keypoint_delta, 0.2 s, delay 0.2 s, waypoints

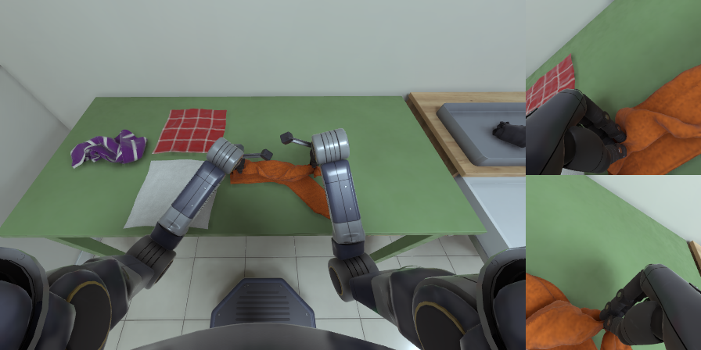R 169 534 404, 0 100 0, 35 0 94, 0, tips 13 43 124, 22 48 125, 5 53 126, -12 47 122, -28 49 109. L -81 582 420, 0 100 0, 6 0 -100, 0, tips 15 -38 125, 22 -52 126, 4 -50 125, -13 -47 122, -28 -49 110. Base. Head 0 56. Camera 1411, 0 83 56, 100 0 0

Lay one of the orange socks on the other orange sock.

R510520450497500502503500498t506533482i496482491m500488495r500500500l500500500 L501504492500500500500500500t505463481i497521490m501509495l500500500 B500500500
